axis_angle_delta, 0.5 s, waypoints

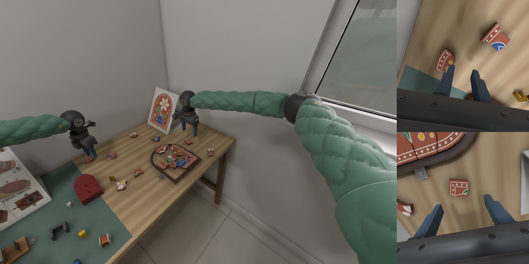R 918 -91 834, 0 0 -100, 79 62 0, 78. L 825 422 819, -1 0 -100, -52 -86 1, 31. Base. Camera 151 -11 1424, 78 -14 -61, -17 -99 0

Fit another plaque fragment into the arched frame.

right position: 1.8 -3.6 0.0; rotation: -0.02 0.03 -1.00 2.6
left position: 1.5 3.5 0.0; rotation: 0.02 -0.04 -1.00 8.4; gripper: 6.2
base: 0.0 0.0 0.0
